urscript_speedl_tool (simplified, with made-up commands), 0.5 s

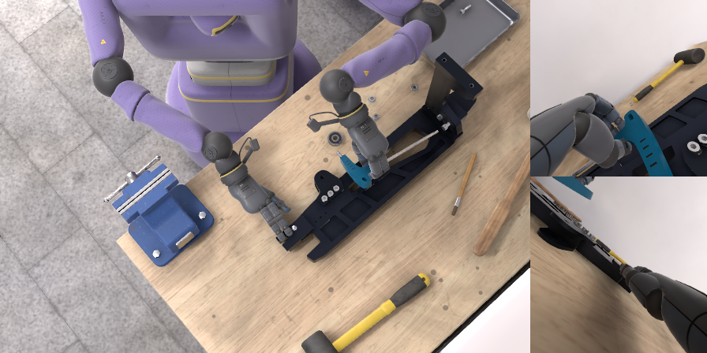R -131 1684 511, 24 91 -34, 51 -41 -76, 26, tips 51 88 63, 26 129 85, 7 129 85. L 100 1571 577, 14 94 -30, -62 32 72, 11, tips 17 -25 105, 26 -51 106, 7 -51 106. Camera 1672, -8 94 34, 100 8 0

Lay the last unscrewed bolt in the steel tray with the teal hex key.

right: speedl(in_tool([0.000, 0.000, 0.000, 0.00, 0.00, 0.00]), a=5)
right: rq_move(221)
right: set_thumb([0.000, 0.000, 0.000])
right: set_index([0.000, 0.002, 0.000])
right: set_middle([0.000, 0.000, 0.000])
left: speedl(in_tool([-0.020, -0.004, -0.040, -0.73, 0.16, 0.10]), a=5)
left: rq_move(255)
left: set_thumb([0.000, 0.000, 0.000])
left: set_index([0.000, 0.000, 0.000])
left: set_middle([0.000, 0.000, 0.000])
